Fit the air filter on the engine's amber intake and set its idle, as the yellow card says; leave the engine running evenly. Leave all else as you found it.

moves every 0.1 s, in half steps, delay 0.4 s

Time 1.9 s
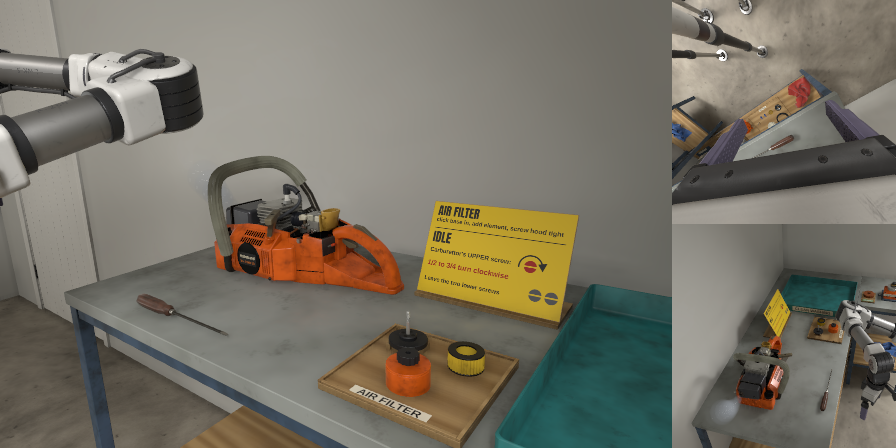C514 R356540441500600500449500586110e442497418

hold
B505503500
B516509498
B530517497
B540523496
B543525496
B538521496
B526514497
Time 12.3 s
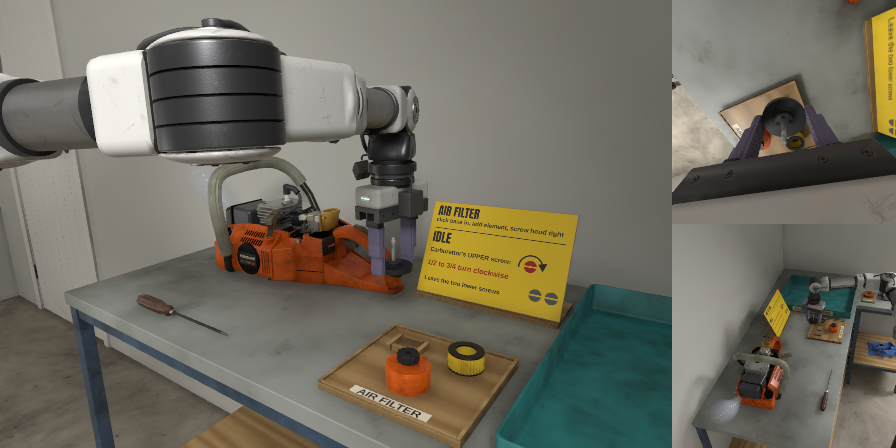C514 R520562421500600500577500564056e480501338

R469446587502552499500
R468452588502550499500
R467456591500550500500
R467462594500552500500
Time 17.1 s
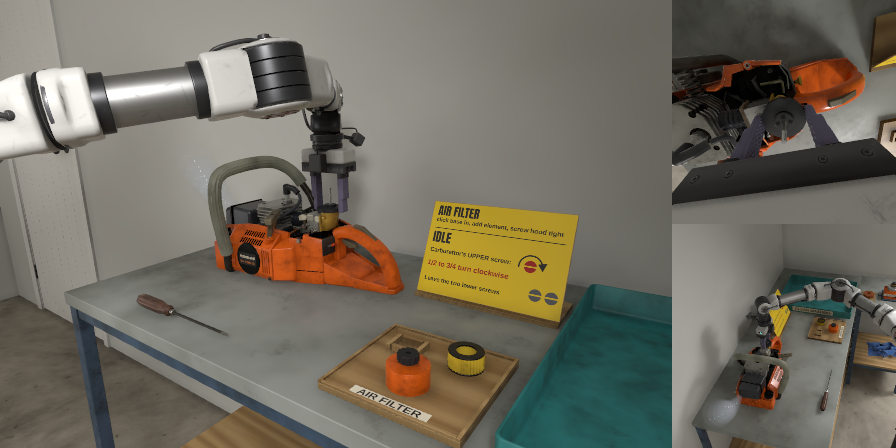C514 R496557496501600501579500439056e481494406

hold
hold
hold
hold
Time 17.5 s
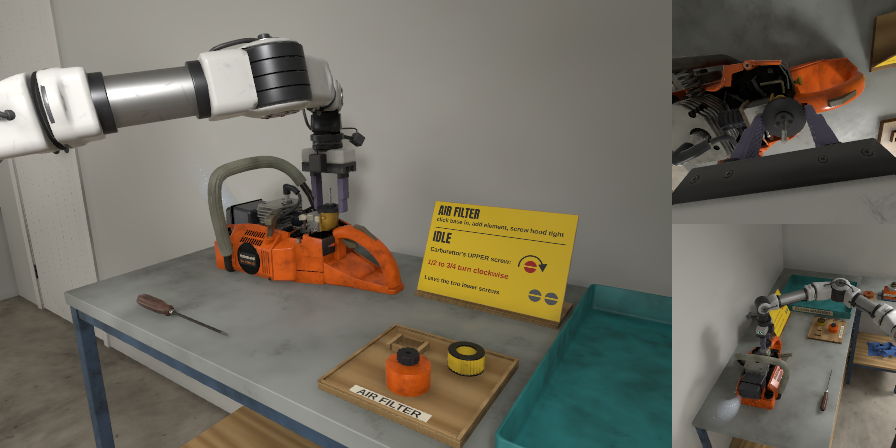C514 R496557496501600501579500439056e481494406

R500490503500500500492
R500468500
R503444495
R510426481
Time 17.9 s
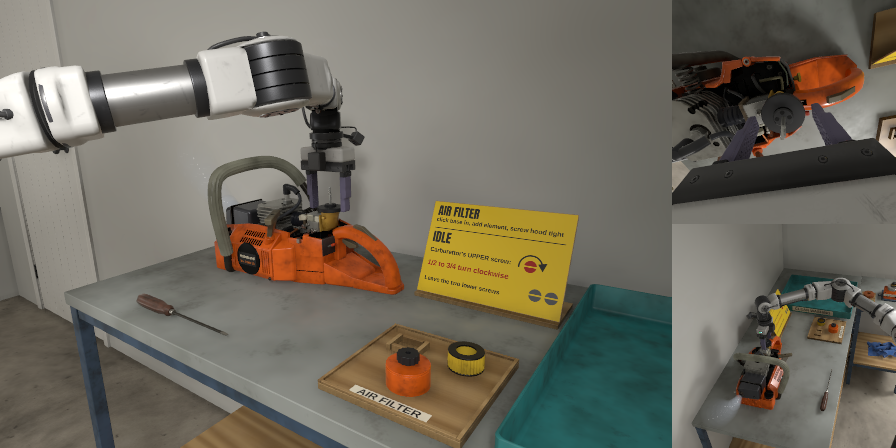C514 R495556495500600500579500439074e481494406

R519434458
R532464430
R542492411
R543504405e520504412
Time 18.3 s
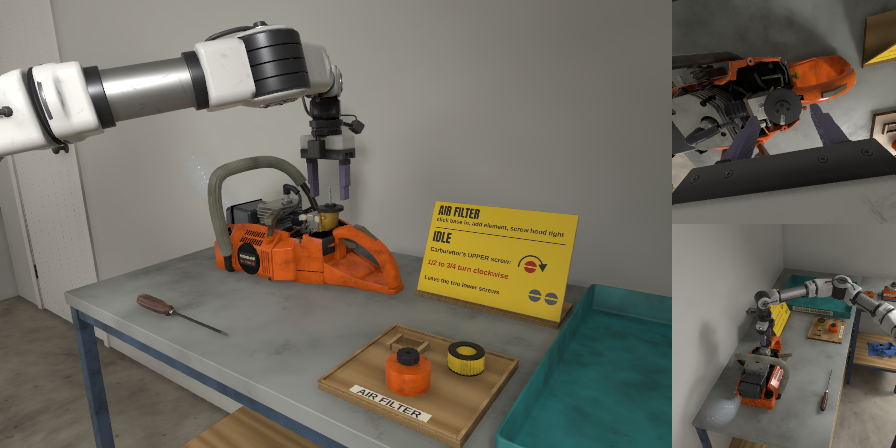C514 R496548495500600500579500439066e480491405

R543508405
R543512405498500501500
R543514405
R543520405
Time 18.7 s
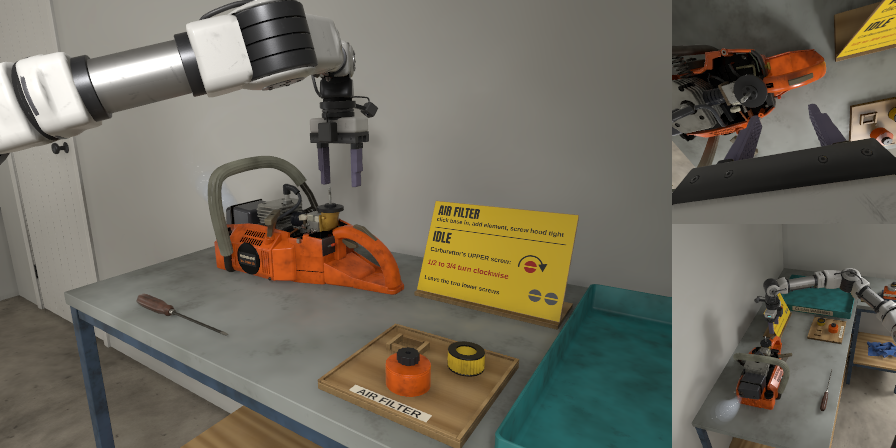C514 R503541480500600500579500439066e483485393

R543524408
R541528410
R541532410
R541534410
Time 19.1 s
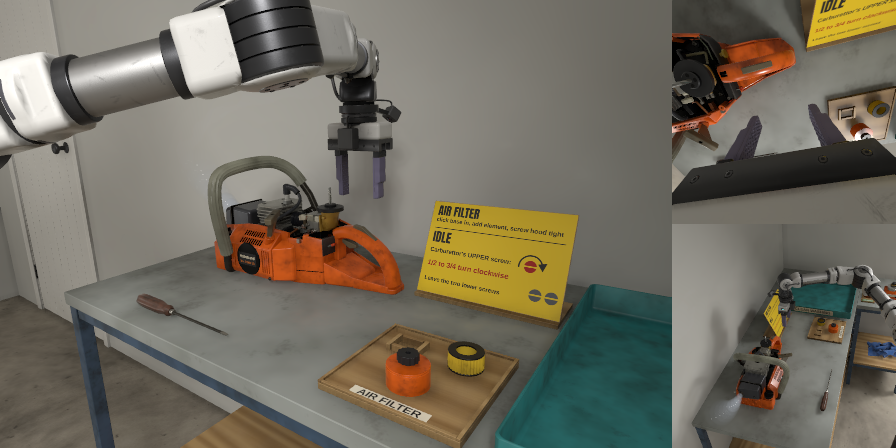C514 R512544460500600500579500439066e485487375

R541536410
R541536410
R541538412
R539540414
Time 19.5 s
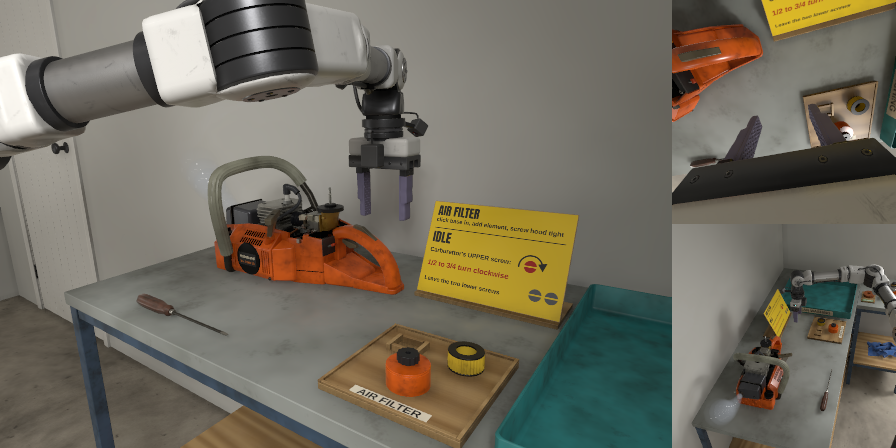C514 R521550440500600500579500439066e485489359

R539542414
R539542414
R538544415
R538544418
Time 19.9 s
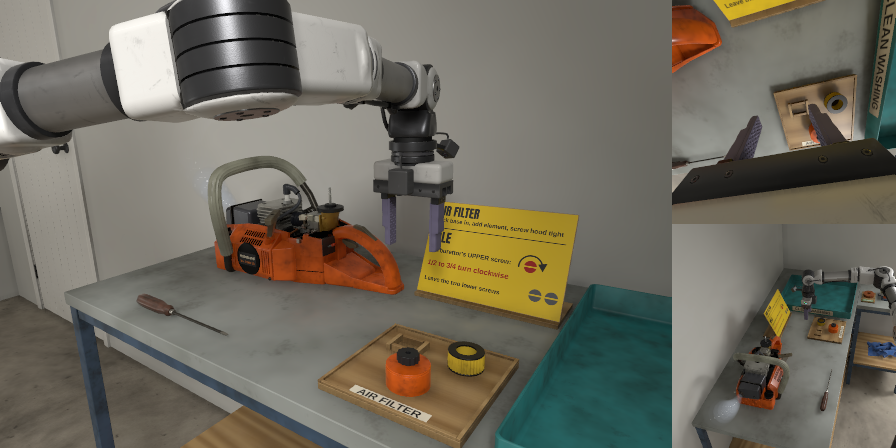C514 R530558421500600500579500439066e482493346

R532538430
R524528448
R514516470
R505508488
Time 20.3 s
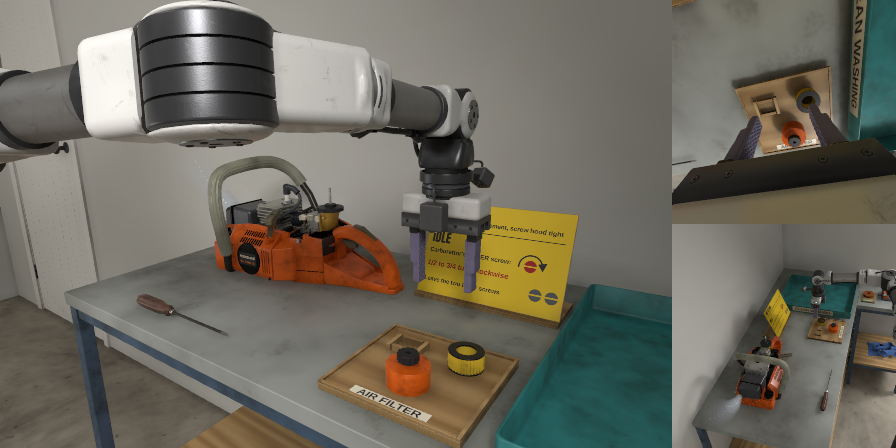C514 R538567403500600500579500439066e479498336

hold
hold
hold
hold
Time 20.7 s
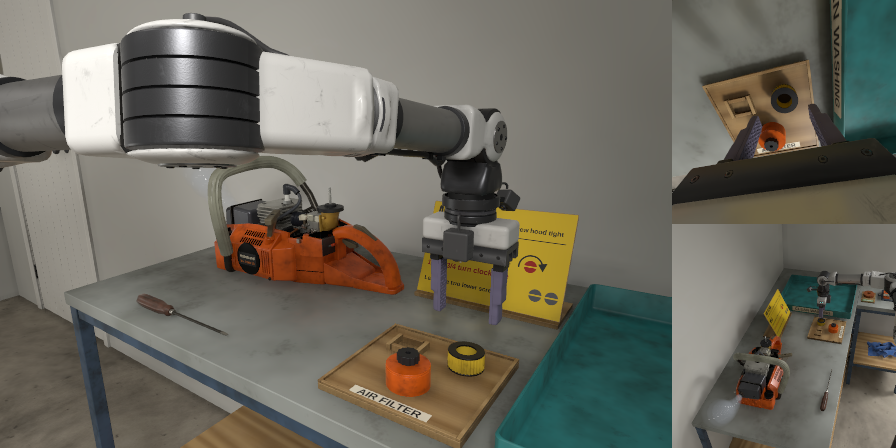C514 R542572394500600500579500439066e477501332

R501518502
R501540502
R501564502
R500572500
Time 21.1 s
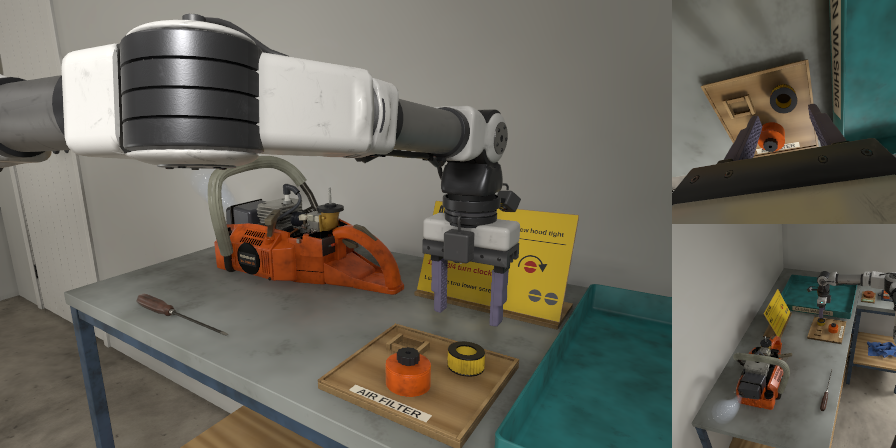C514 R542572394500600500579500439066e477501332

R498564501
R498546501e501532504
R501522502
R500508500
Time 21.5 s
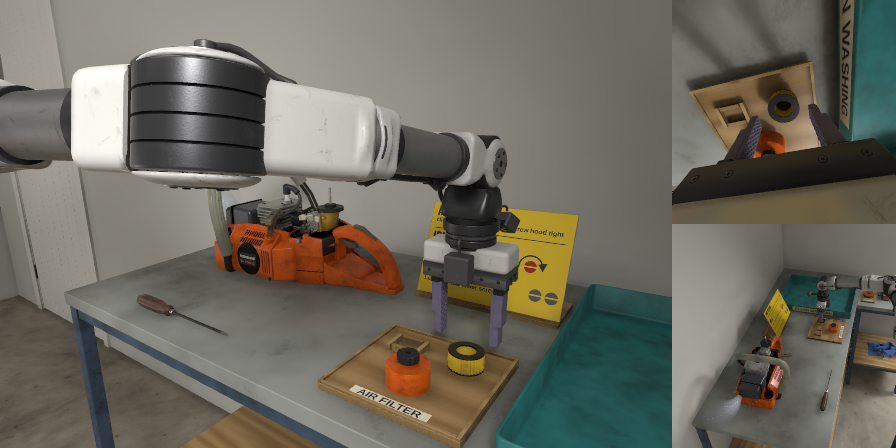C514 R543582394500600500579500439066e477505333

hold
R500500500500500500497
R500500500500500500496
hold
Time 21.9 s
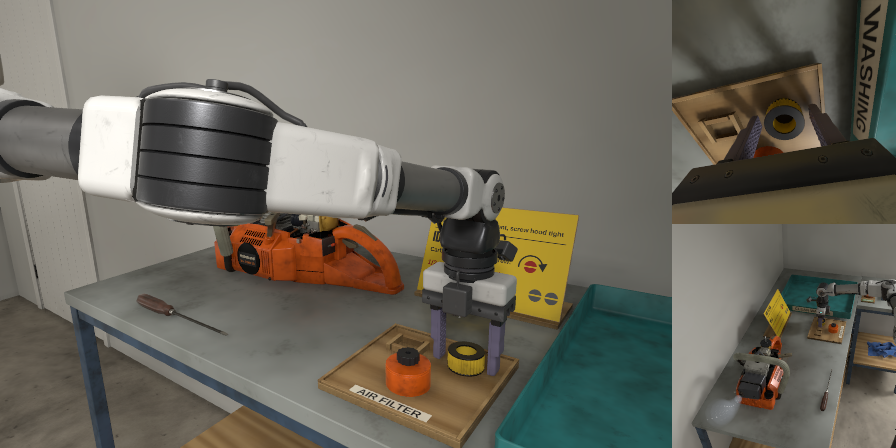C514 R543590394500600500579500439066e478512334

hold
R500498500500500500497
hold
R500500500500500500497
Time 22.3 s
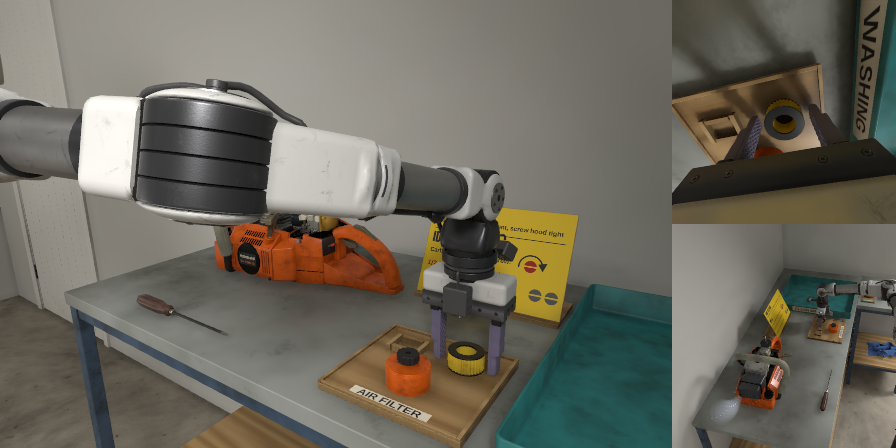C514 R542590394500600500579500439065e478512334

hold
R500500500500500500497
R500500500
R500500500500500500497
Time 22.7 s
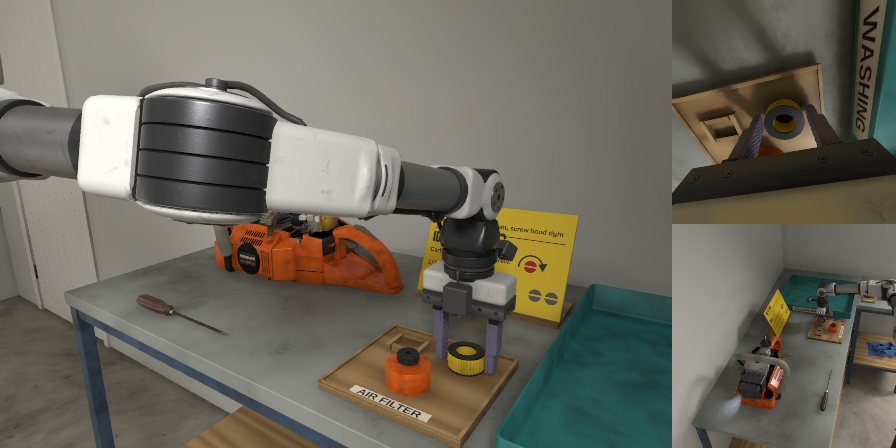C514 R542590394500600500579500439056e478511334

hold
R500500500500500500497
hold
hold
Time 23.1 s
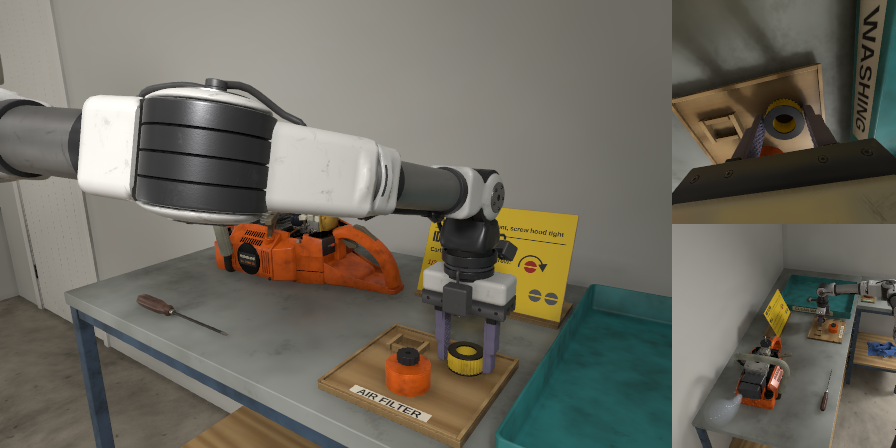C514 R542590394500600500579500439050e478511334

hold
R500478500
R500454503
R495428512
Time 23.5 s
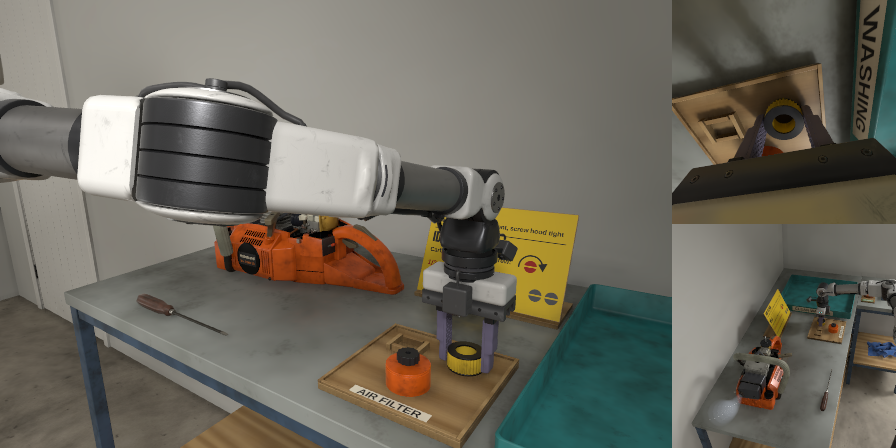C514 R542590394500600500579500439049e478512334

R487418524
R475420545
R465430564
R461436575
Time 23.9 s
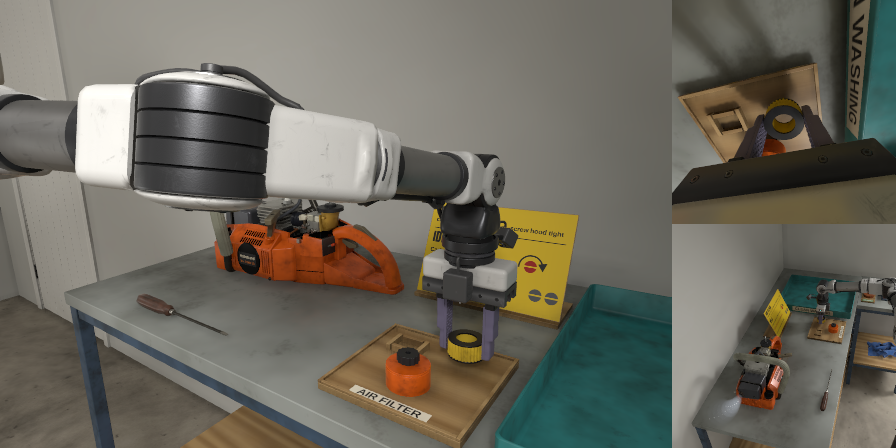C514 R543585394500600500579500439049e477509333

R461440578
R460442579
R458444578
R458446580
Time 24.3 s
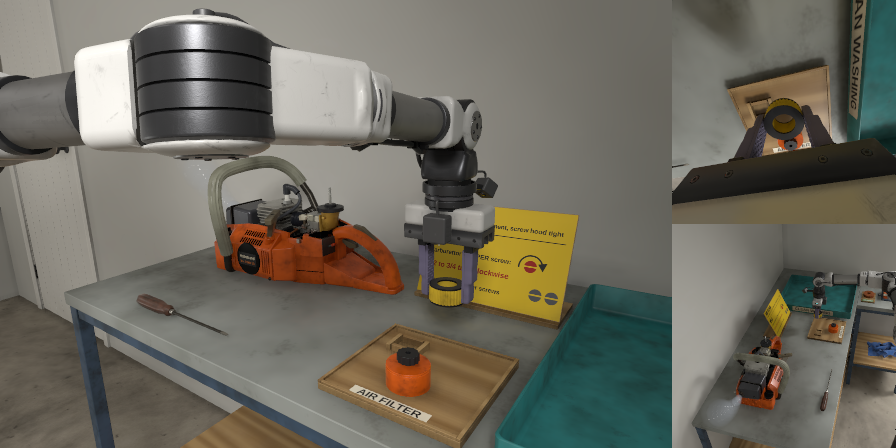C514 R537567405500600500579500439049e478500335

R458448580
R458452583
R456454585
R455458586
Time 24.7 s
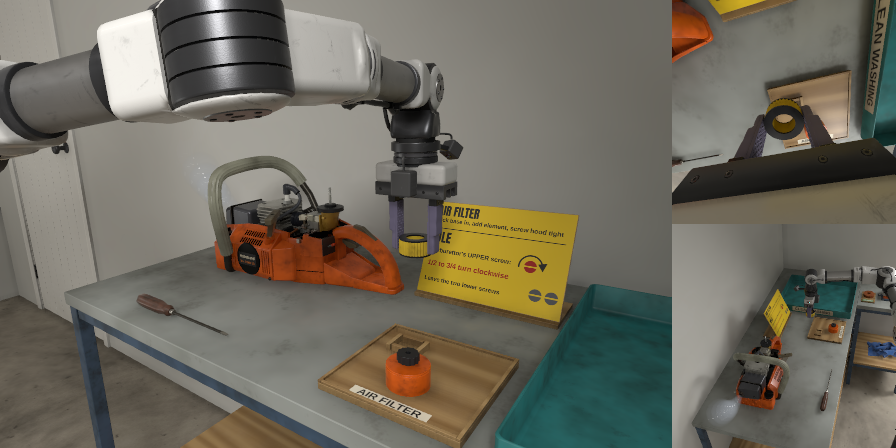C514 R528555422500600500579500439049e481493343

R455460586
R455464586
R455470589
R454476591
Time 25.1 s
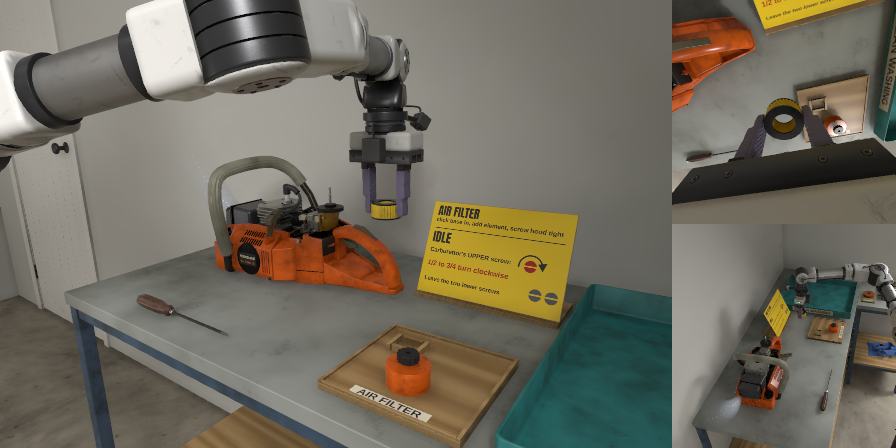C514 R519545439500600500579500439049e483487354

R452480591
R452488591
R453494593
R453498590
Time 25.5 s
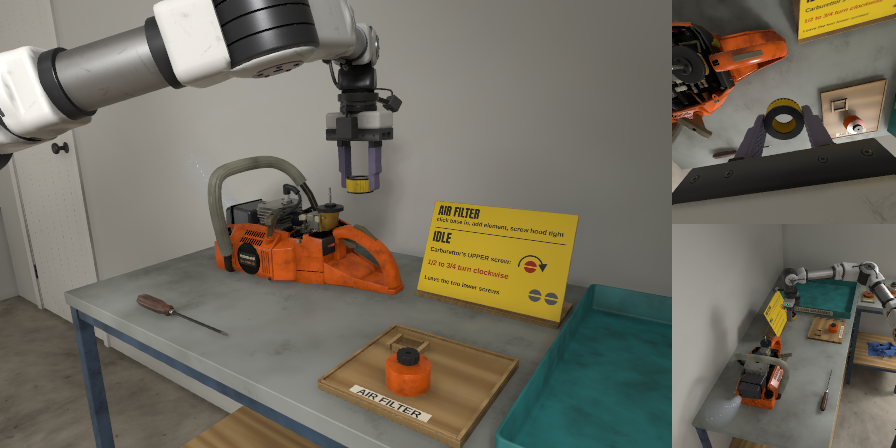C514 R510538455500600500579500439049e484483368

R456500585
R465502567502500499500
R475502548
R488502523
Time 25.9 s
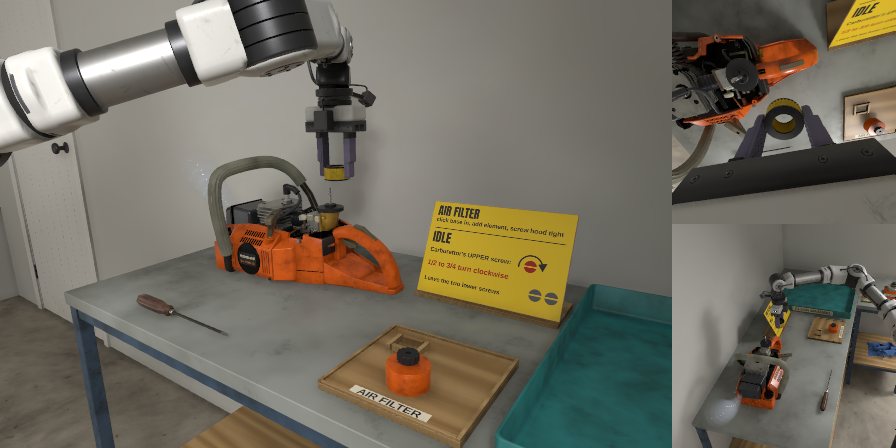C514 R499535477500600500579500439049e483482386

hold
hold
hold
hold
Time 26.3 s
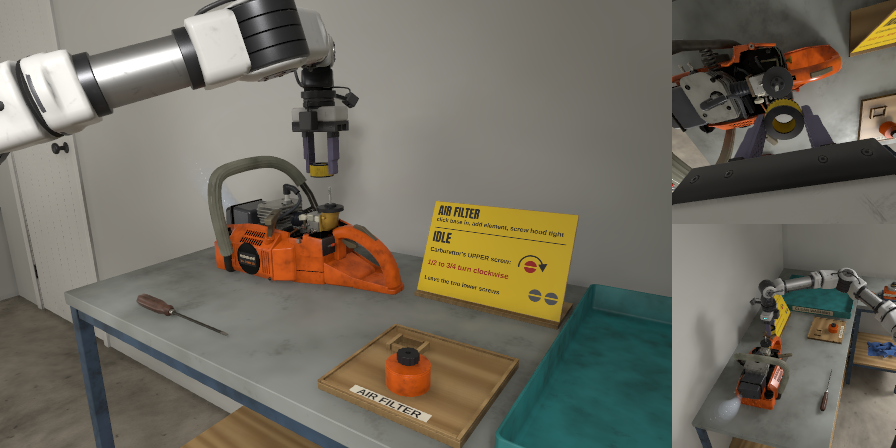C514 R492536490500600500579500439049e481482399

R509510513
R518522527
R519544528
R515558521
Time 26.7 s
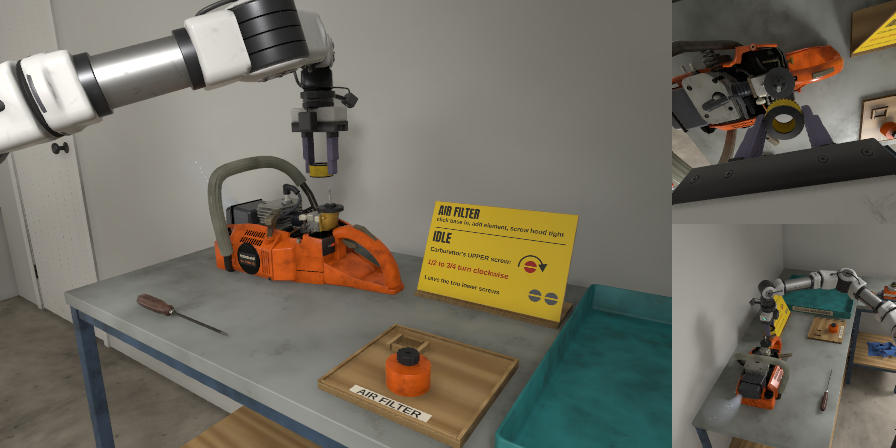C514 R492536490500600500579500439049e480483400

R510560512
R504552505
R500540500
R499530498
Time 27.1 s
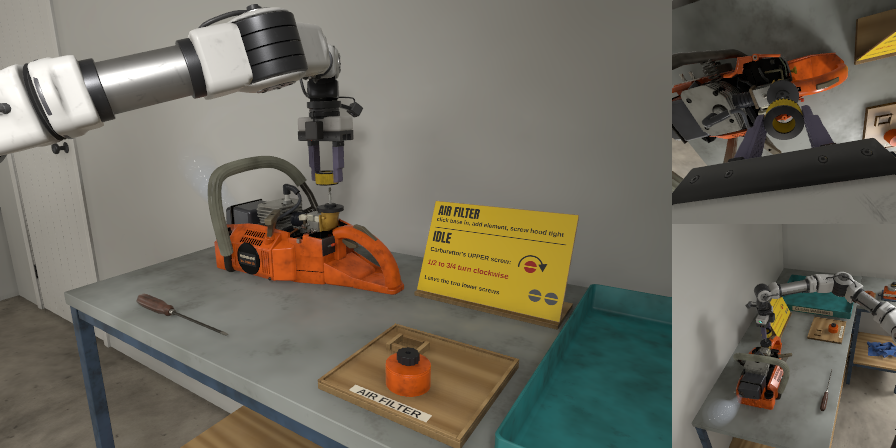C514 R495542495500600500579500439049e480486405

R500516500
hold
hold
R500504500500500500511
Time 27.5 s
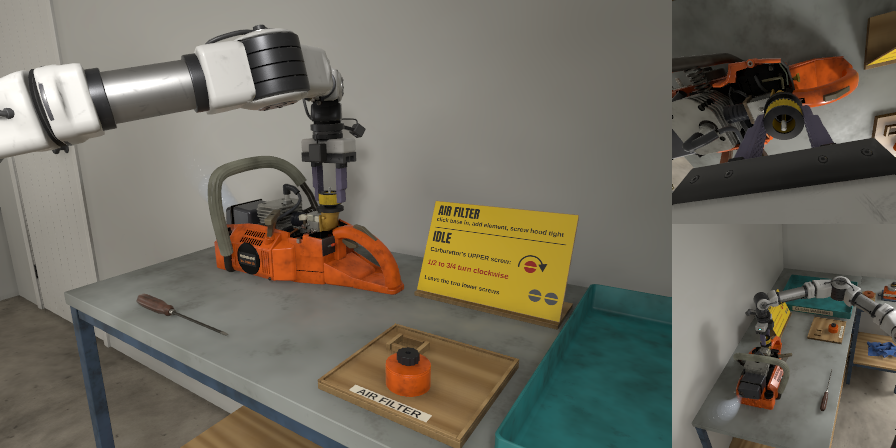C514 R496552496500600500579500439049e480491406

hold
hold
hold
hold
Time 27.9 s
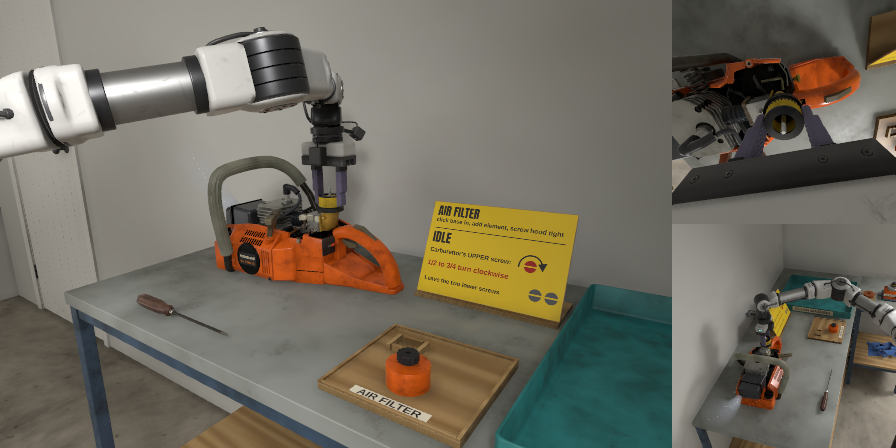C514 R496553496500600500579500439049e480492406

hold
R500486500500500500497
R500464500500500500496
R502444487500494500500
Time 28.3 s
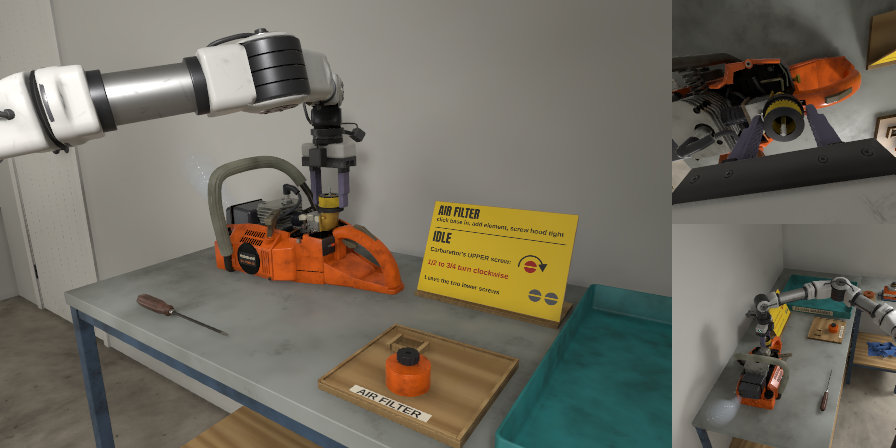C514 R496554496500600500579500439060e480492406

R509436461500484500500
R517450430500470500500
R523476407498460501497
R524498395498454501500e523504401
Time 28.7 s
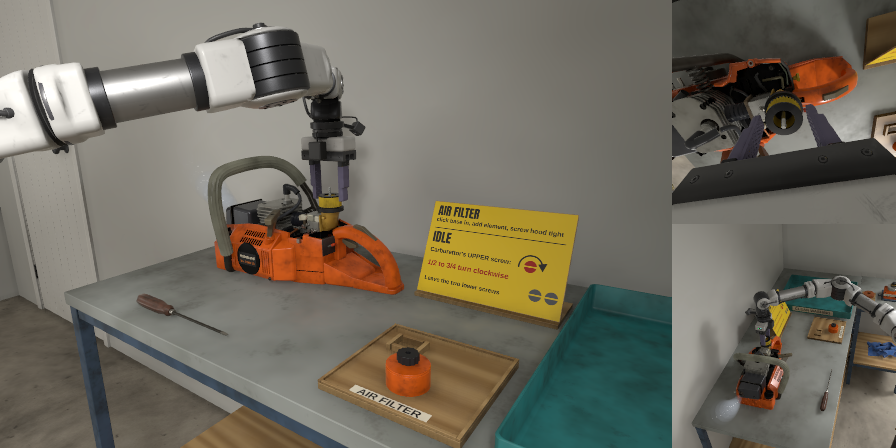C514 R496549496500600500579500439060e480491406

R524506393498454501497
R523510391498454501500
R524514393500452500500
R524516393500452500500
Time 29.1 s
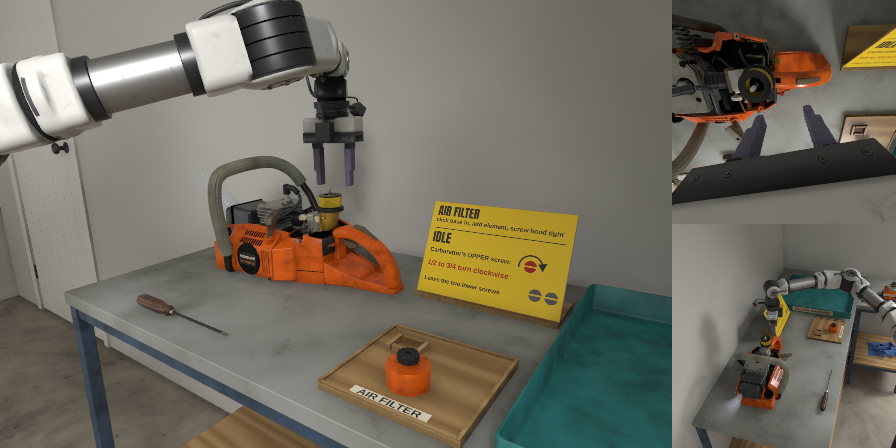C514 R500541480500600500591500459053e483485393

R524518395498454501500
R524522395498454501500
R524526395498452501500
R523528394498452501500
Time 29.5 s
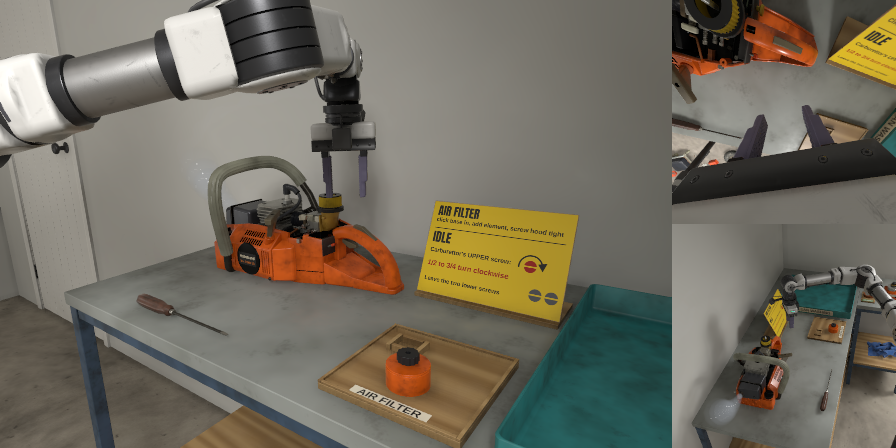C514 R505543457501600500600499493050e485487371

R522530397498454501500
R522530397500454500500
R525532397500452500500
R522534397500452500500
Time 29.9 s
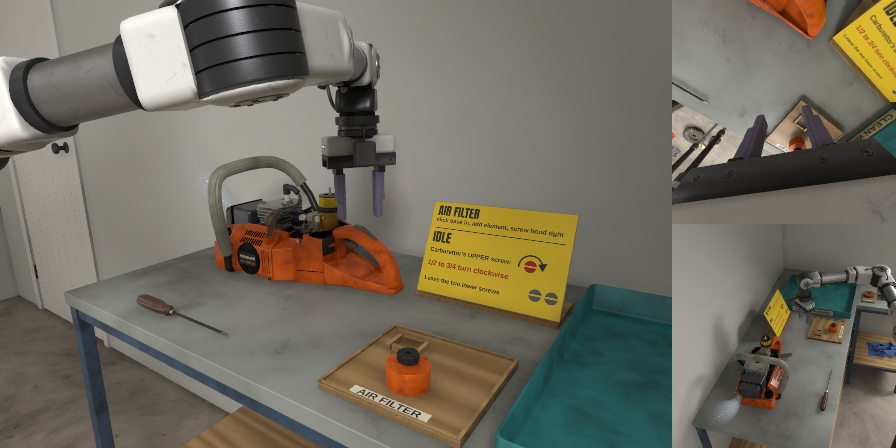C514 R510548435500600500596500527050e483490350

R524536398498452501500
R522536400498454501500
R522536402500454500500
R518532416500460500500e467524455
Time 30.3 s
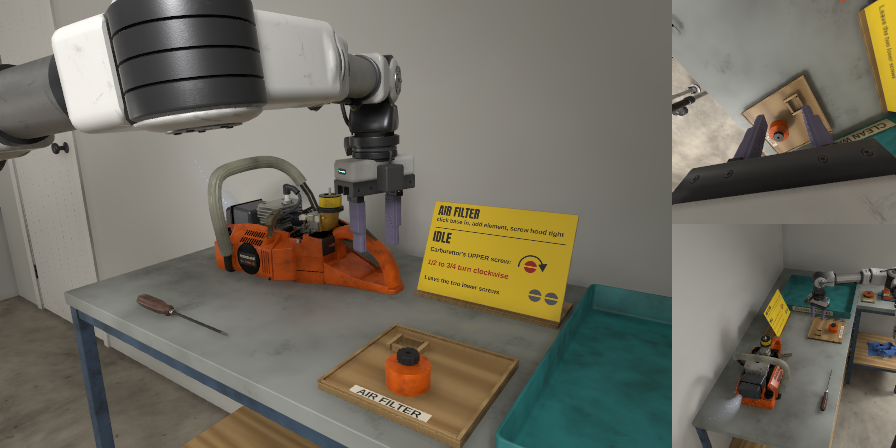C514 R515555413500600500581500558050e477495333

R515524437500470500500e474522467
R510516462499482498500
R504506483
hold
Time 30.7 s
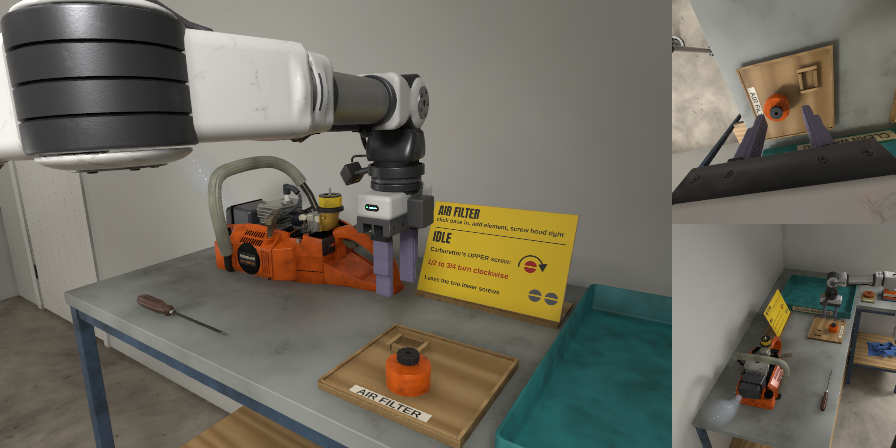C514 R519562392500600500558500582050e468500319

hold
hold
hold
R500518500
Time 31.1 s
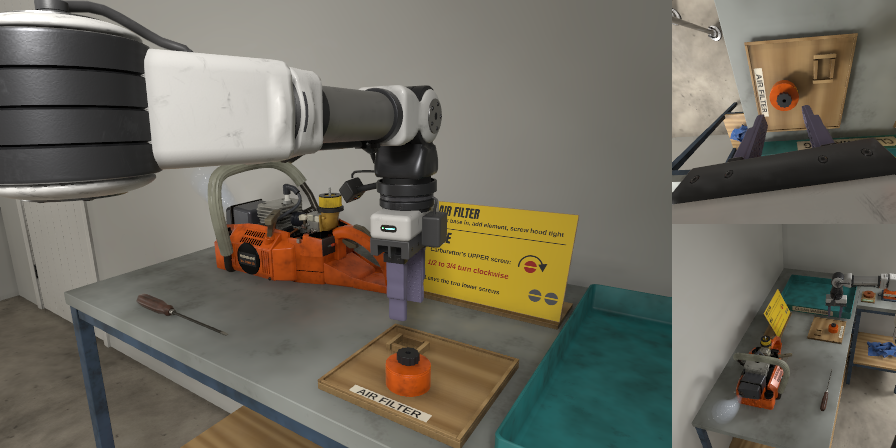C514 R521565385501600500548500588050e464503314

R503540500
R503564500501500502500
R500574500
R500564500
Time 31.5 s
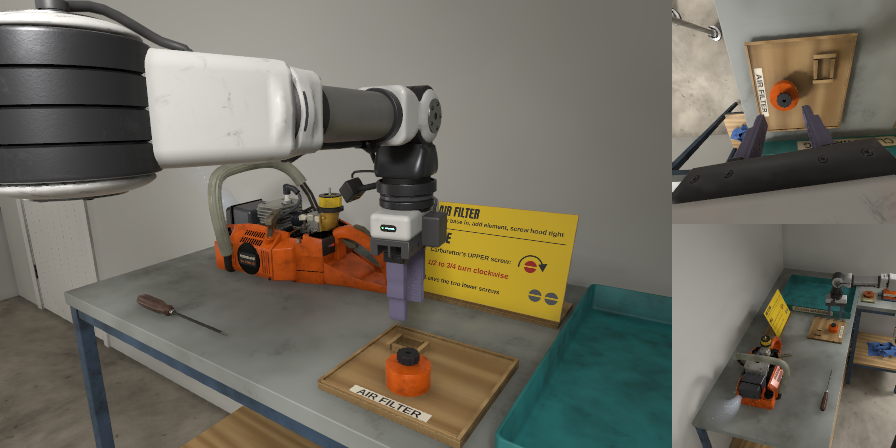C514 R521565385501600500548500588050e464503314

R500546500
R500524500
hold
hold
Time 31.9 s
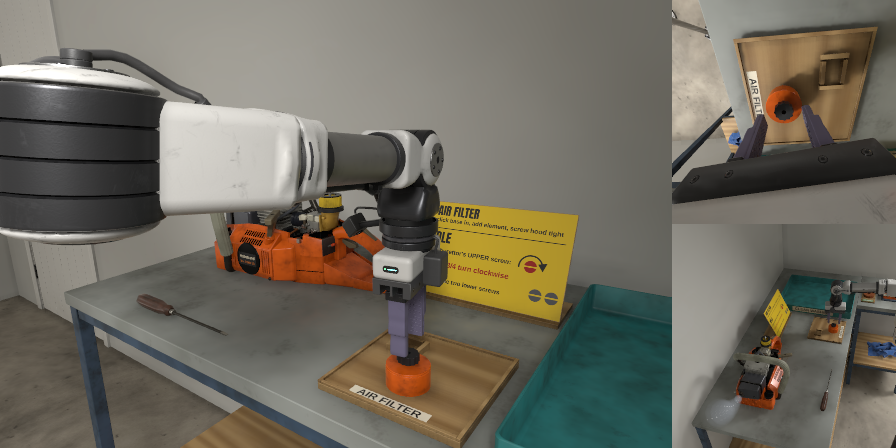C514 R521579385500600500548500588050e465508314

R500500500500500500468
hold
hold
hold
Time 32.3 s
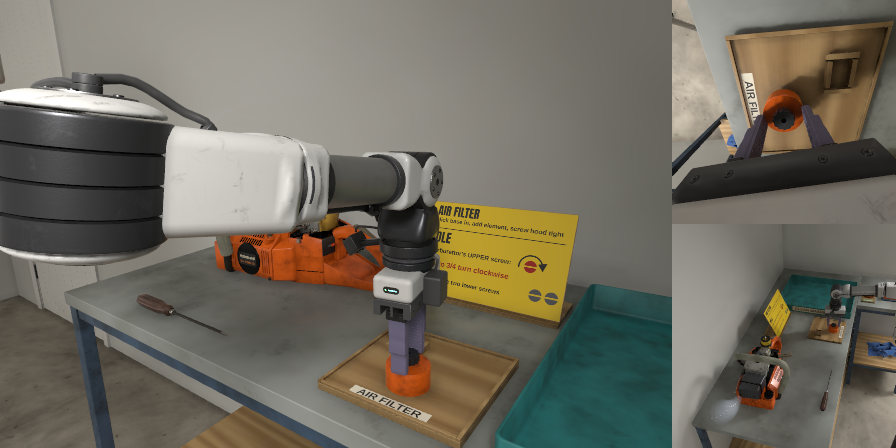C514 R521583385500600500548500588050e465511315

hold
hold
hold
hold
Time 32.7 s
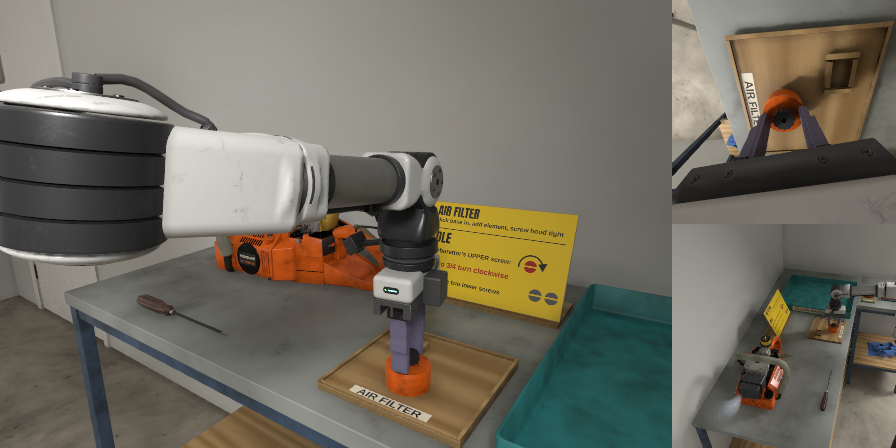C514 R521583385500600500548500588034e465511315

R500476500
R500448503500498500500
R497422518500492500500
R491414539498482501500
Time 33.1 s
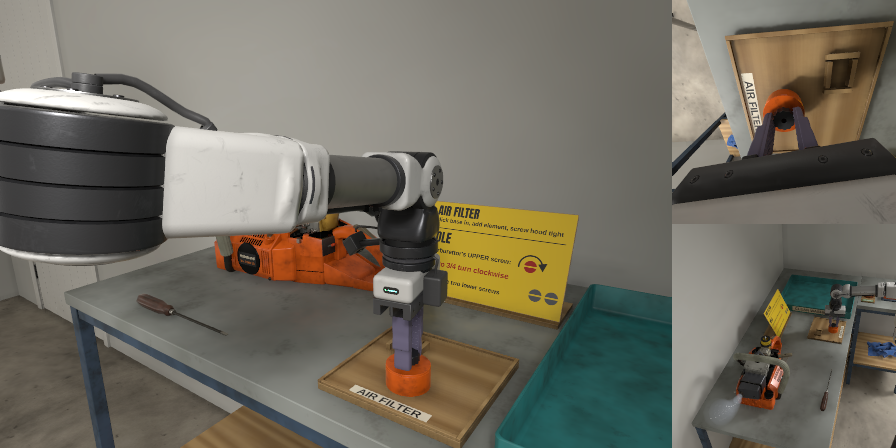C514 R521583385500600500548500588026e465511315

R488420566498470501500
R485434584500462500500
R484442595500458500500
R482444597500458500500e540482566
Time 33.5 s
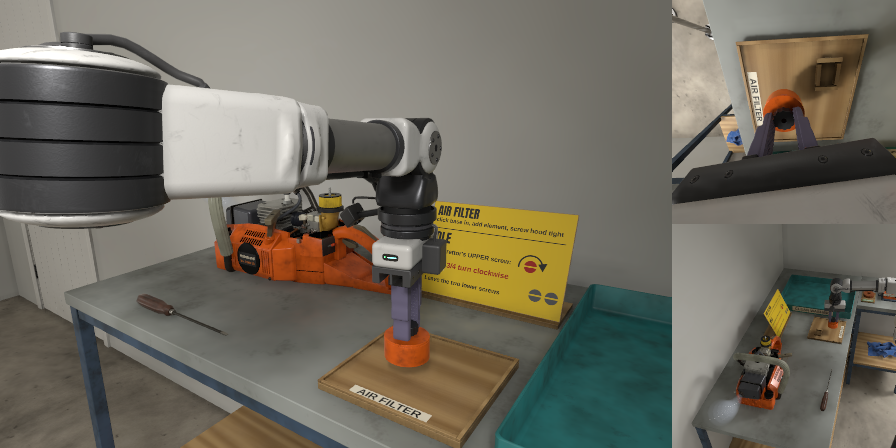C514 R521574386500600500546500589026e465506315

R482446599500458500500
R484448598500458500500
R482450599501458502500
R481452601501458502500
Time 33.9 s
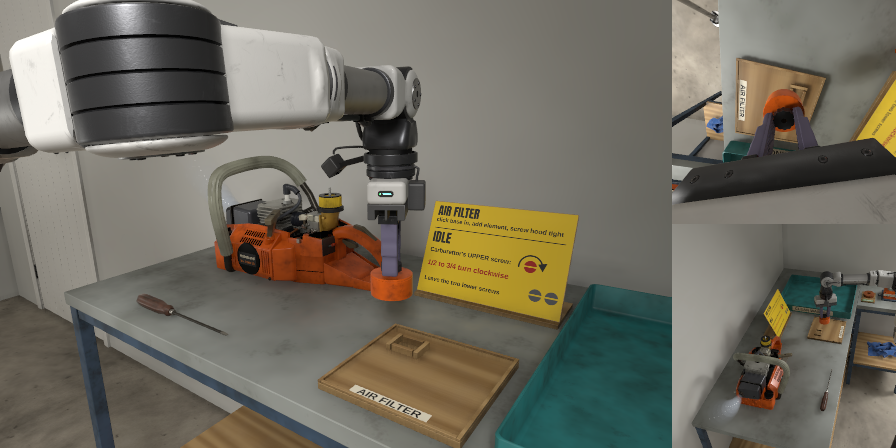C514 R518557405500600499518501598026e472499324

R481456601500458500500
R482458602502458499500
R482462605502458499500
R482464605500458500500
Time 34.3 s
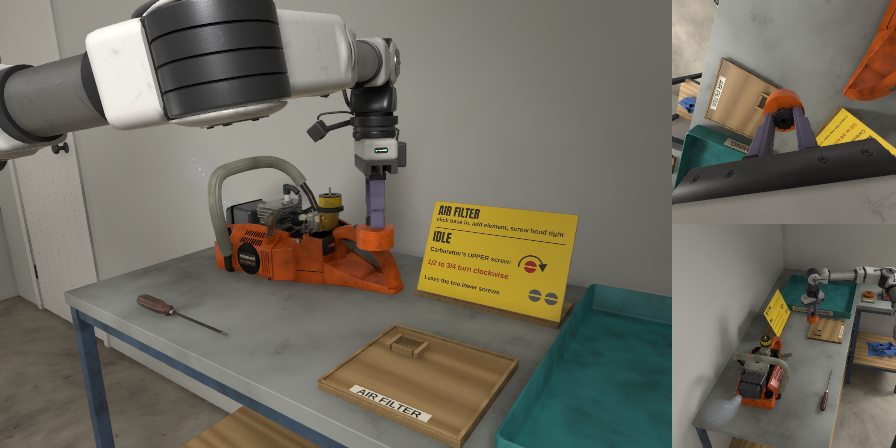C514 R514546426499600500487500599026e480494340

R480468606500456500500
R480472606500456500500
R480478609502458499500
R481484611502458499500
